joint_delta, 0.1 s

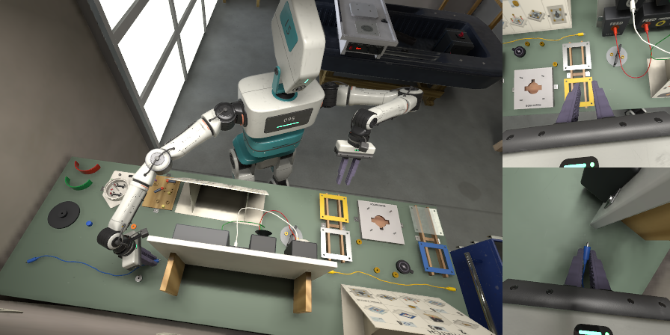R joints 75 70 -94 31 -58 78 -134, 425 -665 18, 18 25 -95, 98 -3 18, 13. L joints 115 49 -87 125 -84 84 55, 426 135 277, 39 -17 -90, -38 -92 1, 25. Torso joints 401. Base. Camera 738 -411 1112, -48 22 -85, 33 94 6

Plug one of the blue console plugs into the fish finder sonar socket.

R502503499507498498508487 L500499500500500500500500
